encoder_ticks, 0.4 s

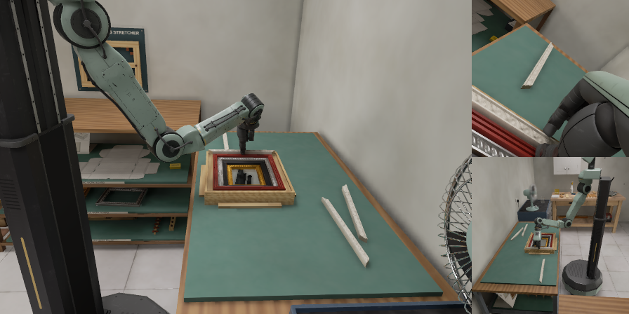R joints -39 24 88 33 -88 -53, 451 467 85, 0 5 -100, -15 99 5, 4, tips 20 41 148, 22 72 149, 8 55 76, -13 51 67. Torso joints 701. Base. Camera 570 -830 614, -10 91 -40, 99 13 4
1599,2317,3048,2426,1043,1440,4,20,41,148,22,72,149,8,55,76,-13,51,67,701,0,0,2048

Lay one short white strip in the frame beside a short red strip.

1594,2322,3041,2416,1044,1441,0,23,57,143,24,57,144,8,54,76,-13,51,67,701,0,0,2048
